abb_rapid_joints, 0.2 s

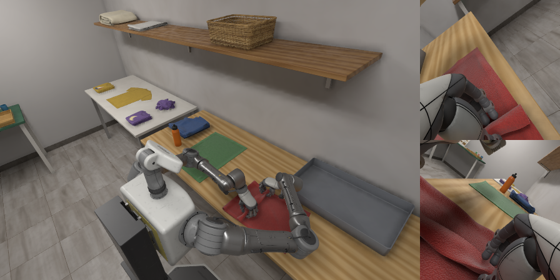R joints 50 45 -48 91 103 -60 -52, 642 -111 32, 0 23 -97, 0 97 23, 22, tips 15 31 134, 25 69 135, 6 69 135, -12 70 131. L joints 61 25 -74 117 60 -68 11, 453 -110 32, 0 16 -99, 0 99 16, 23, tips 15 -31 134, 25 -70 135, 7 -70 135, -11 -71 131. Torso joints 692. Base. Camera -189 -608 1131, 54 61 -58, 70 -71 -9
T_ROB_R: MoveAbsJ [49.5,44.9,-47.9,91.2,103.0,-59.8,-52.0], vmax, fine, tool0;
T_ROB_R: g_MoveTo 21.7;
T_ROB_R: Set_thumb [15.4,31.3,134.2];
T_ROB_R: Set_index [24.6,69.2,135.5];
T_ROB_R: Set_middle [6.4,69.3,135.4];
T_ROB_R: Set_ring [-11.6,70.2,131.5];
T_ROB_L: MoveAbsJ [61.5,24.6,-73.8,116.6,59.9,-67.7,10.9], vmax, fine, tool0;
T_ROB_L: g_MoveTo 22.5;
T_ROB_L: Set_thumb [15.4,-31.5,134.3];
T_ROB_L: Set_index [24.9,-70.2,135.3];
T_ROB_L: Set_middle [6.5,-70.2,135.0];
T_ROB_L: Set_ring [-11.5,-70.8,131.3];
Set_torso [692.2];
Set_base [0.0,0.0,0.0];

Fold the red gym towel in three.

T_ROB_R: g_MoveTo 25.7;
T_ROB_R: Set_thumb [15.3,29.7,134.1];
T_ROB_R: Set_index [24.6,70.9,135.5];
T_ROB_R: Set_middle [6.5,71.0,135.4];
T_ROB_R: Set_ring [-11.6,72.2,131.5];
T_ROB_L: g_MoveTo 26.0;
T_ROB_L: Set_thumb [15.3,-29.7,134.5];
T_ROB_L: Set_index [24.8,-71.9,135.5];
T_ROB_L: Set_middle [6.4,-71.9,135.1];
T_ROB_L: Set_ring [-11.5,-72.7,131.3];
